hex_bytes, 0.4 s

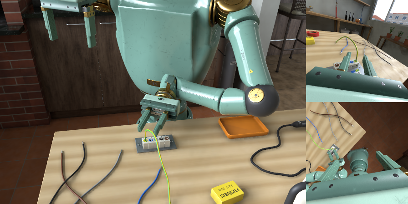R -202 215 638, 0 100 0, -90 0 43, 110. L -10 451 575, -36 13 -92, -93 1 36, 36. Camera 1325, 0 53 85, 100 0 0

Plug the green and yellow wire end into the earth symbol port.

8008008008008008000008886605FF73580C80F9BE
